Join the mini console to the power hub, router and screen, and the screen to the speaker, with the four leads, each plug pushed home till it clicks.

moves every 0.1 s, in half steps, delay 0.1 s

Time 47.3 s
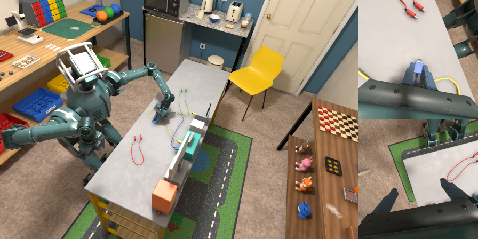C546 R421729396500600500538500593110e349691387 L485790515458582461432500574021e471733600

L499506499
L499502499
hold
hold
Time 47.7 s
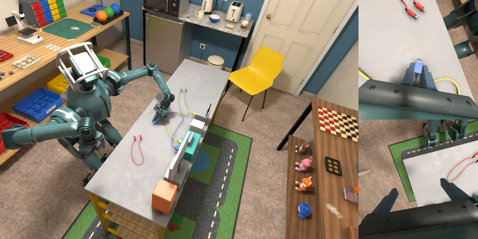C546 R421729396499600500538500593110e349691387 L485790515458582461432500573020e471733600

hold
L500500500
L500486500
L500464497
L504434482499488499500
L508416460500474500500
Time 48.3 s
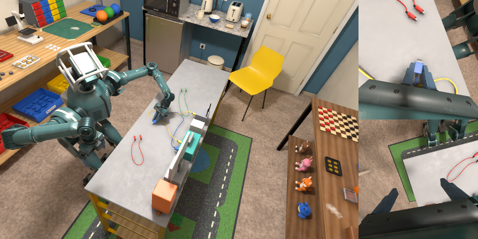C546 R421729396499600500538500593110e349691387 L485787515458582461432500573020e471732601

L513438436500458500500
L518474417500446500500
L521496408499438501500e520478466
L521500408499436501500e521472459
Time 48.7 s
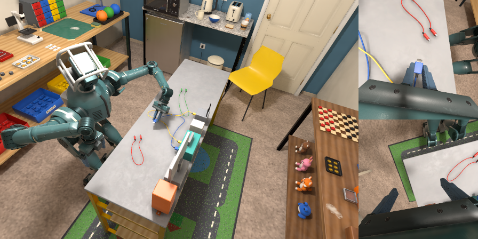C546 R421729396499600500538500593110e349691388 L488775499474582449411500545020e474727595

L523500409497436500500e523470452
L524502411499438499500e524464442
L524502411499438499500e524454425
L523502412500436500500
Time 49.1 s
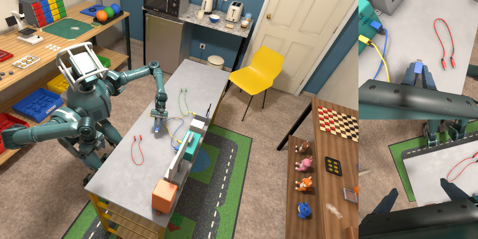C546 R421729396499600500538500593110e349691388 L492775482496582443400500506020e478721587

L523502415500436500500
L523502415499438499500
L523502415499438499500
L524502417500436500500
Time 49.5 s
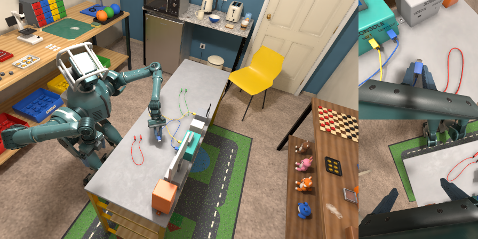C546 R421729396499600500538500593110e349691388 L498775462525582448410500456020e481710559

L523504418500436500500
L521504419499436499500
L524508417500438497500
L530512417501444499500
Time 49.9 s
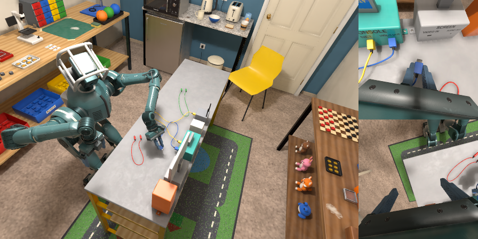C546 R421729396499600500538500593110e349691388 L502775444547581465440499420020e478709531

L533522428500460500500
L534530443500476500500
L528528463
L518520479
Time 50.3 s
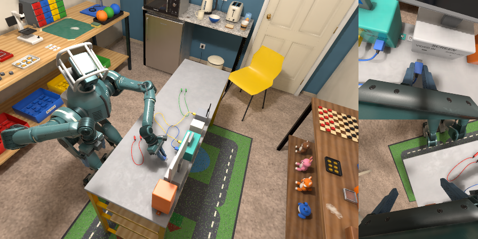C546 R421729396499600500538500593110e349691388 L509780430554581478463500407020e472718513

L511510492
hold
hold
hold
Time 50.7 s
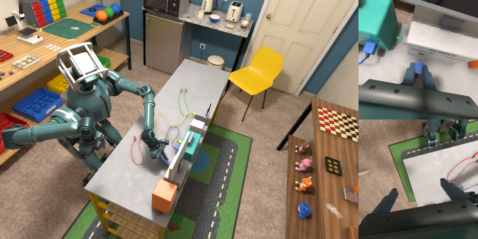C546 R421729396499600500538500593110e349691388 L511782428554581478463500407020e471719512

L504500499
L510498496
L511498494
L508498494
L508498494
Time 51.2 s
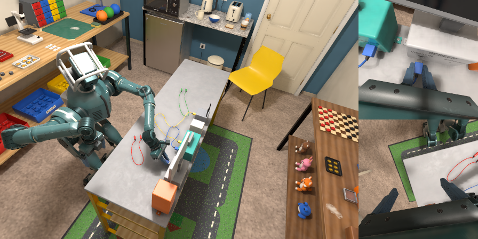C546 R421729396499600500538500593110e349691388 L513781427554581478463500407020e471720511

L511500494499498499500
L513502496
L513502496500500500500
hold
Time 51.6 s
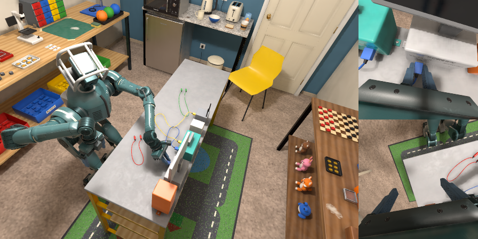C546 R421729396500600500538500593110e349691388 L514781426555581478464500407020e470722510

hold
hold
L513502496
L518502496
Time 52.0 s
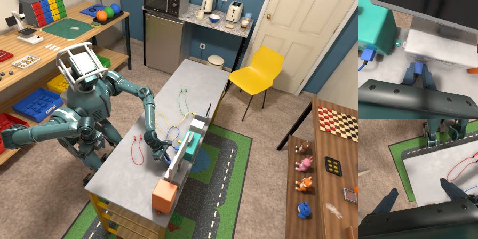C546 R421729396500600500538500593110e349691388 L515781426554581479463500407020e470722510

L520504494
L521506493
L521506493
hold
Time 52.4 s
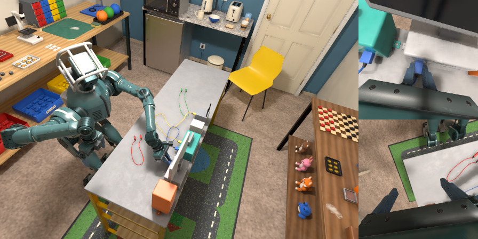C546 R421729396500600500538500593110e349691388 L516781426554582479464500407020e470723509

L508502500
L501500501
L500500503
hold
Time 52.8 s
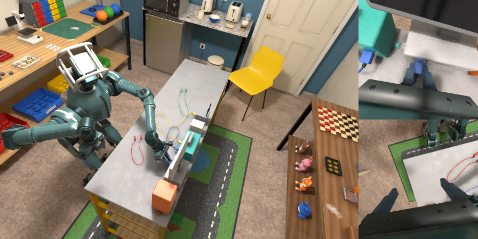C546 R421729396499600500538500593110e349691387 L516781426555581478463500407020e470722510

hold
L500500503500500500514
hold
hold
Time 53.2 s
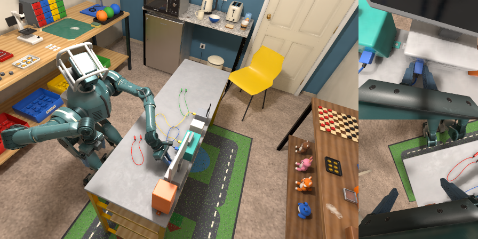C546 R421729396499600500538500593110e349691388 L516781426555581478463500407031e471722510

hold
L499496499
L492482503
L480466506500502500500
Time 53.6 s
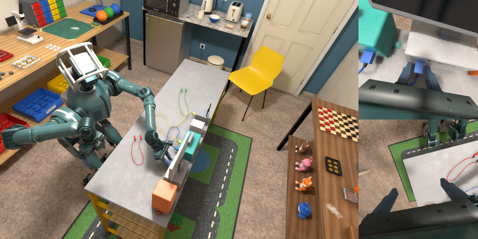C546 R421729396499600500538500593110e349691388 L515780426555581478463500407034e471721510

L463444514500514500500
L448434521500528500500e514436557
L450454521500548500500
L458484517500564500500
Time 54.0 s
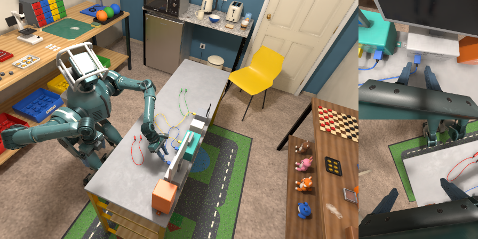C546 R421729396499600500538500593110e349691388 L507769429551581470450500413034e472712517

L463500517500572500500
L463502517500572500500
L463502517500572500500
L462502518500572500500
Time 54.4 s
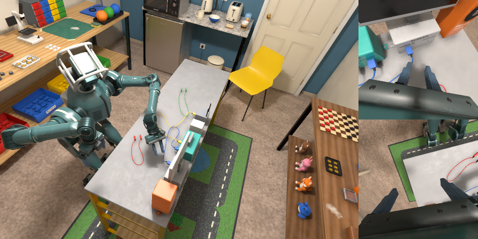C546 R421729396499600500538500593110e349691387 L498768433526581447410500456034e481714537

L460502520500572500500
L462502521500572500500
L463502523500572500500
L462504524500574500500
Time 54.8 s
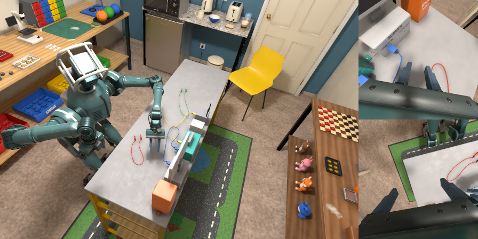C546 R421729396500600500538500593110e349691387 L490769438496581442400500507034e485723545

L460504525500574500500
L462502527500572500500
L462502527500572497500
L463502528500574497500
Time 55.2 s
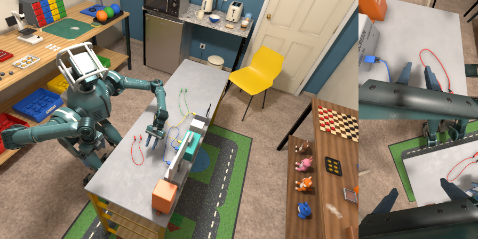C546 R421729396499600500538500593110e349691387 L481770444467581452418500558034e485731543

L465504530500574500500
L466504531500572500500
L465504533500572500500
L467502533500572500500e489494458
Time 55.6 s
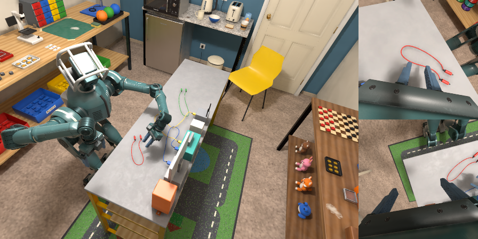C546 R421729396499600500538500593110e349691388 L474770451447581477460500592034e484734536

L469502534499572499500
L469502534500572497500
L472504534501572499500
L473504533501572499500e483478463
